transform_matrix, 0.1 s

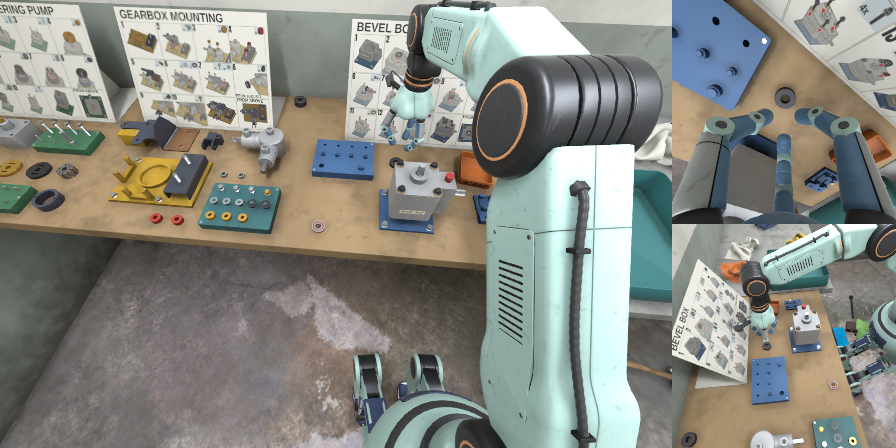R 598 35 90, 1 0 -100, -1 -100 0, 30, tips 0 -23 146, 20 11 147, -20 11 147. Camera 48 210 560, 53 0 -85, 0 -100 0
matrix: 1.000 -0.009 0.005 0.598 -0.009 -1.000 0.003 0.035 0.005 -0.003 -1.000 0.090; gripper: 0.030; thumb: 0.000 -0.023 0.146; index: 0.020 0.011 0.147; middle: -0.020 0.011 0.147

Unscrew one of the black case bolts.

matrix: 0.986 -0.166 0.006 0.582 -0.166 -0.986 0.002 0.039 0.005 -0.003 -1.000 0.138; gripper: 0.017; thumb: 0.000 -0.019 0.144; index: 0.014 0.007 0.144; middle: -0.014 0.007 0.144
